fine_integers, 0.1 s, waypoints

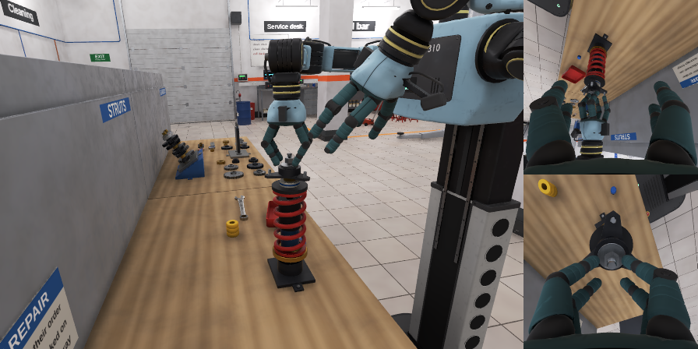R 496 51 1082, 0 0 -100, -88 48 0, 28, tips 18 -22 131, 19 22 131, -19 22 131, -19 -22 131. L 448 235 1171, 26 -46 -85, 86 50 0, 112, tips 19 66 131, 19 -66 131, -19 -66 131, -19 66 131. Base. Camera 696 687 1264, -20 -93 -31, -97 22 -3
49602,5137,108217,15998,-26992,-34,2818,1847,-2221,13067,1857,2217,13099,-1857,2182,13099,-1857,-2166,13068,44825,23481,117082,13127,22833,-3790,11170,1856,6610,13104,1857,-6611,13103,-1857,-6608,13104,-1857,6612,13102,0,0,0

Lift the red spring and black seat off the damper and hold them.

50248,4374,108217,7140,-30548,-40,2854,1846,-2288,13098,1857,2180,13091,-1857,2215,13147,-1857,-2200,13077,44883,23447,117064,13130,22831,-3787,11170,1856,6610,13104,1857,-6611,13102,-1857,-6610,13103,-1857,6613,13102,3,9,1
